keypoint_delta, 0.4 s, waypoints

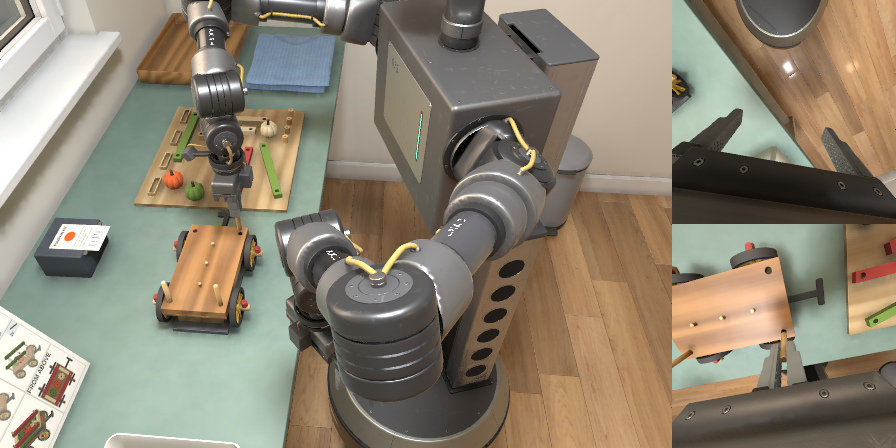R -220 836 853, 0 100 0, 8 0 100, 9. L -32 821 485, 0 100 0, 62 0 -79, 110. Base. Camera 1761, 0 72 69, 100 0 0

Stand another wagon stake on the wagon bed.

R499514500502500509501500492 L500500500 B500500500
